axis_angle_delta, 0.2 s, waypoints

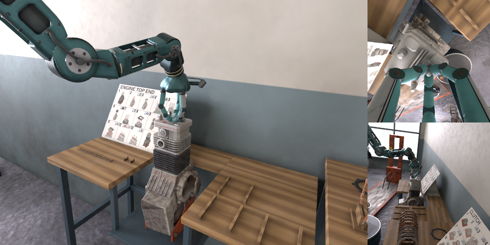R 600 168 244, -1 0 -100, -76 -65 1, 7, tips 0 -11 152, 10 6 151, -11 6 152. Base. Camera 269 -526 485, 45 84 -32, 89 -46 4

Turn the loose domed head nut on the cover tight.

position: -0.1 0.0 0.0; rotation: -0.01 -0.08 -1.00 12.3; gripper: 0.0; thumb: 0.0 1.0 -0.6; index: -1.0 -0.6 -0.6; middle: 1.3 -0.8 -0.8
base: 0.0 0.0 0.0
